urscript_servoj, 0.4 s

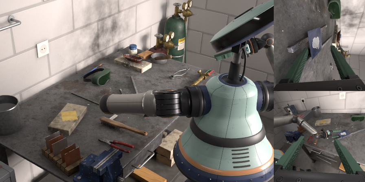R joints 48 38 -10 121 -77 83 5, 390 -91 398, 17 91 -38, 90 -30 -32, 80. L joints 62 43 -102 91 -18 -53 21, 612 234 49, 93 4 -37, 37 1 93, 60. Torso joints 423. Camera -1057 577 1107, 85 -18 -50, -18 -98 3
servoj([0.8404, 0.6646, -0.1722, 2.1035, -1.3405, 1.4438, 0.0949]) # right
rq_move(0) # right
servoj([1.0816, 0.7537, -1.7751, 1.5892, -0.3061, -0.9242, 0.3621]) # left
rq_move(65) # left
set_torso([0.423])

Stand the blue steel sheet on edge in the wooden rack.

servoj([0.8409, 0.6638, -0.1736, 2.1005, -1.3411, 1.4441, 0.0930]) # right
servoj([1.0613, 0.7309, -1.7707, 1.5490, -0.3214, -0.9202, 0.3792]) # left
